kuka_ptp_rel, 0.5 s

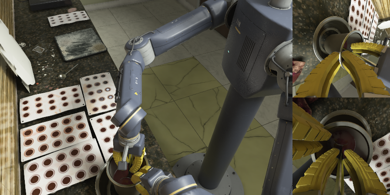R joints 75 -11 -85 71 -142 104 -17, 549 239 936, 5 11 -99, 91 -41 0, 12. L joints 15 37 3 118 -146 114 21, 524 306 958, 35 -57 -74, 39 -63 67, 2. Camera 563 640 1677, -13 -70 -71, -99 17 1

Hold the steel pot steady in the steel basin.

R: PTP_REL {A1 0.03, A2 0.05, A3 0.01, A4 0.09, A5 0.00, A6 0.02, A7 0.04}
R: GRIP(27.5)
L: GRIP(0.0)
